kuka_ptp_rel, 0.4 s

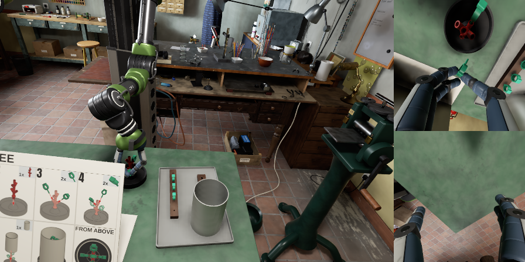R joints 0 65 13 13 -115 20, 700 -197 203, 1 0 -100, 95 -31 1, 126, tips 0 -75 146, 12 74 147, -12 74 147. L joints 10 21 76 -33 -98 -74, 605 361 107, 20 -5 -98, -45 88 -14, 1, tips 0 11 145, 12 -10 147, -12 -4 145. Torso joints 783. Base. Camera 1060 661 631, -82 -16 -56, -25 97 9

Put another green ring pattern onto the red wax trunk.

R: PTP_REL {A1 -0.01, A2 -0.02, A3 0.05, A4 0.00, A5 -0.04, A6 0.02}
L: PTP_REL {A1 -2.22, A2 0.48, A3 -1.36, A4 -0.58, A5 -2.51, A6 -3.21}
L: GRIP(0.0)
